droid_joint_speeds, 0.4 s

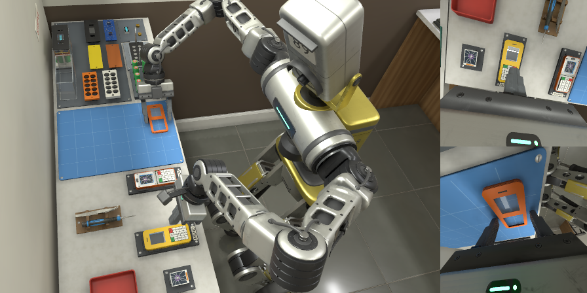R joints 102 86 -122 111 -67 58 -73, 349 -315 17, 5 50 -87, -100 9 0, 66. L joints 114 33 -117 123 -101 65 -93, 414 95 96, 34 -4 -94, -9 -100 1, 0. Torso joints 349. Base. Camera 572 534 1006, -30 -54 -78, -93 34 12

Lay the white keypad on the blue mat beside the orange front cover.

[0.12, -0.18, 0.17, 0.29, -0.28, 0.15, 0.67, 0.49, 0.00, 0.00, 0.00, -0.01, 0.00, 0.00, -0.01, 1.00, 0.000, 0.000, 0.000, 0.000]
